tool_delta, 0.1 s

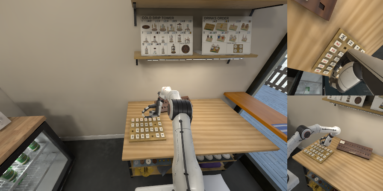R 13 675 670, -93 34 -17, 38 87 -33, 17, tips 21 40 176, 21 94 178, 9 64 88, -14 60 80, -31 59 72. Base. Camera 805, 0 57 82, 100 0 0

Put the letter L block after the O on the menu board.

R519497474511491464485t501512497i501488497m500500500r500500500l501499500 B500500500
